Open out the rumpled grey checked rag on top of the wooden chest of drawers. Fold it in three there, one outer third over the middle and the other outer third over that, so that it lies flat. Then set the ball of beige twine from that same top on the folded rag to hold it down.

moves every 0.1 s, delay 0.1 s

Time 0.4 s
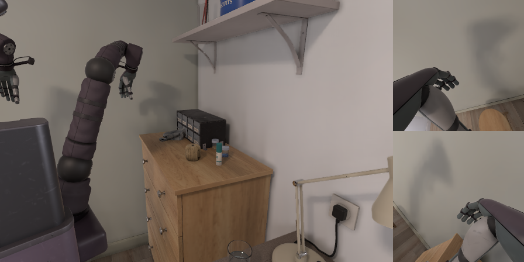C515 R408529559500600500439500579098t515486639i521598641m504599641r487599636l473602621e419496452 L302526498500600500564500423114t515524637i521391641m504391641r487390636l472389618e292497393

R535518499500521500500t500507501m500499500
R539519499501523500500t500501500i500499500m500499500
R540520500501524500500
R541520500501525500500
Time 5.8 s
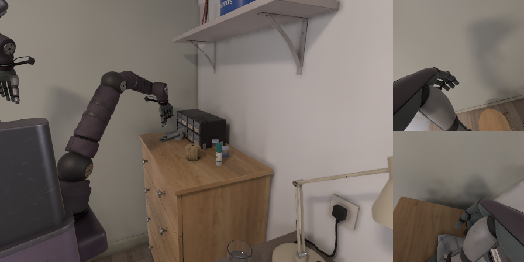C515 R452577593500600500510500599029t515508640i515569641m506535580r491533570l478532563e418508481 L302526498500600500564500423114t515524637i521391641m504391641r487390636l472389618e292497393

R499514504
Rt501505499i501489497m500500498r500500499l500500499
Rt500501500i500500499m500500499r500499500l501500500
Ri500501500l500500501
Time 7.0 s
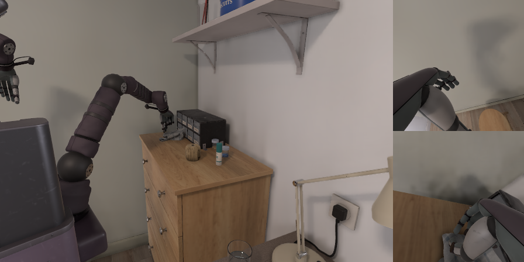C515 R453589595500600500521500598000t516532637i516552636m507535577r491532568l478532561e417510485 L302526498500600500564500423114t515524637i521391641m504391641r487390636l472389618e292497393

R501519497i499512504r500500502
hold
hold
hold
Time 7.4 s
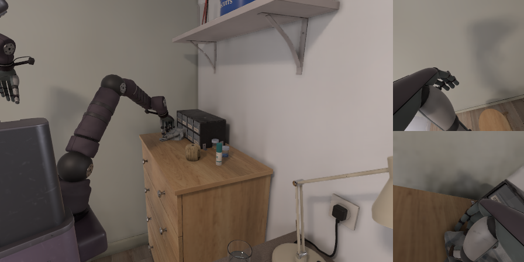C515 R453595594500600500526500597015t515520640i515564641m507535580r491532570l478532563e416511487 L302526498500600500564500423114t515524637i521391641m504391641r487390636l472389618e292497393

hold
hold
R499500499
hold
Rt501500500
hold
R500500499
Rt501499500
hold
hold
R500500498
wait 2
Rt501505500i500494500
Rt500505500
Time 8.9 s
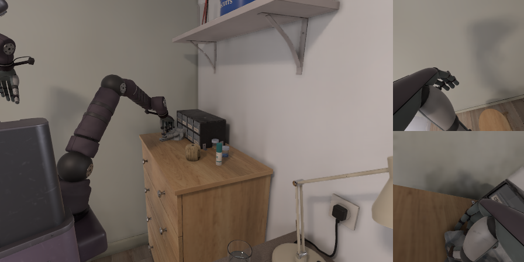C515 R453595594500600500526500597015t515520639i515564641m507535580r491532570l478532563e416511487 L302526498500600500564500423114t515524637i521391641m504391641r487390636l472389618e292497393

Ri500494500
Rt500504500i500494499
Rt500504500i500494499
Rt500504500i500494500
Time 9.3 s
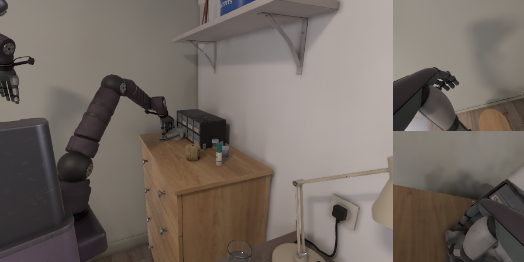C515 R453595594500600500526500597007t515524640i515556641m507535580r491532570l478532563e416511487 L302526498500600500564500423114t515524637i521391641m504391641r487390636l472389618e292497393

Rt500504500i500495500
Rt500504500i500495500
Rt500505500i500494500
Rt500505500i500495500
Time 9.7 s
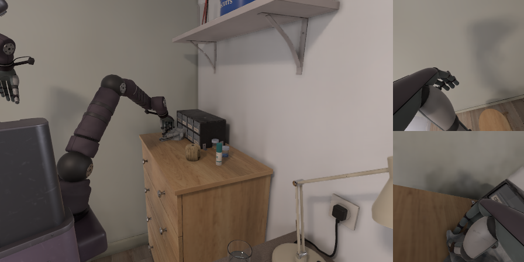C515 R453595594500600500526500597000t515528640i515550641m507535580r491532570l478532563e416511487 L302526498500600500564500423114t515524637i521391641m504391641r487390636l472389618e292497393

Rt500505500i500495500
Rt500505500i500494500
Rt500506500
Rt500507499i501495499
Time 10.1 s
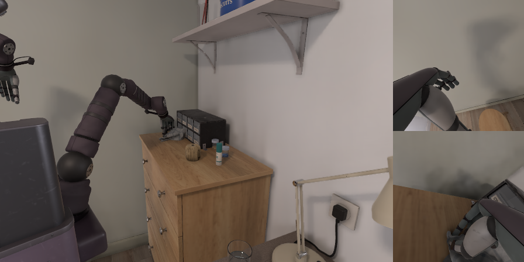C515 R453595594500600500526500597000t515530640i515546642m507535580r491532570l478532563e416511487 L302526498500600500564500423114t515524637i521391641m504391641r487390636l472389618e292497393

Rt501508498i502492497l500500499
Rt501515495i503485493m500500496r500501497l500500497
Rt502520494i504480490r500500496
Rm500500496r500500496l500500497
Rt502520494m500500496r500500496l500501497
Rm500500496r500501496l500501497
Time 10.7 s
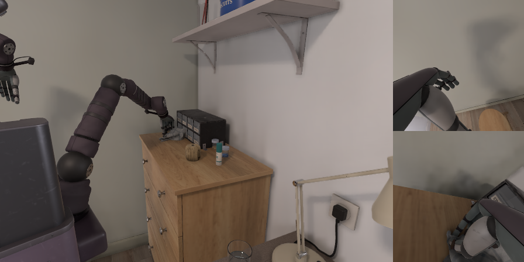C515 R453595594500600500526500597000t515531640i515545642m507535576r491532566l478532560e416511487 L302526498500600500564500423114t515524637i521391641m504391641r487390636l472389618e292497393

Rm500500496l500501497
Rm500500496r500501497l500501497
Rm500500496r500501497l500501497
Rm500500496r500501497l500501497
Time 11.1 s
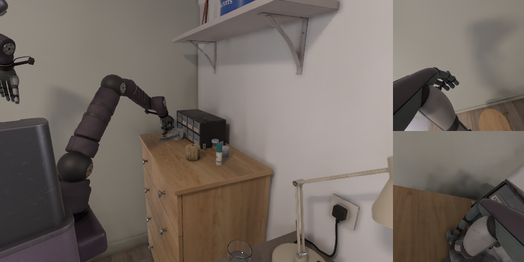C515 R453595594500600500526500597000t515531640i515545642m507536571r491534562l478533556e416511487 L302526498500600500564500423114t515524637i521391641m504391641r487390636l472389618e292497393

Rm500501496r500501497
Rr500501498l499501498
Rm500501498r500502498l499501499
Rm500501499l499501499
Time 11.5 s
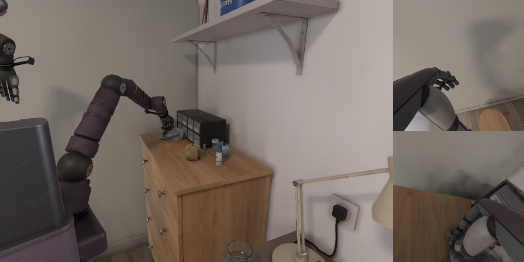C515 R453595594500600500526500597000t515531640i515545642m507537567r491535558l477535552e416511487 L302526498500600500564500423114t515524637i521391641m504391641r487390636l472389618e292497393

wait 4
R499499499
R498492499
R495484499
R486478499501498500500
R475477499500497500500
